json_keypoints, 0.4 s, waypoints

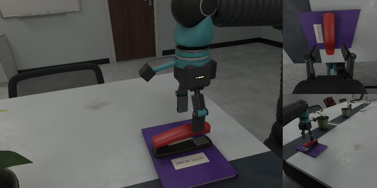R 533 118 98, 0 0 -100, 0 -100 0, 68. Camera 704 464 352, -16 -88 -45, -97 22 -8
{"arm": {"points": [532.8, 117.7, 218.4, 532.8, 161.7, 98.4, 532.8, 73.7, 98.4]}}

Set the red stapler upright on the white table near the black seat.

{"arm": {"points": [552.9, 118.5, 169.2, 552.5, 151.4, 49.2, 552.6, 85.4, 49.3]}}
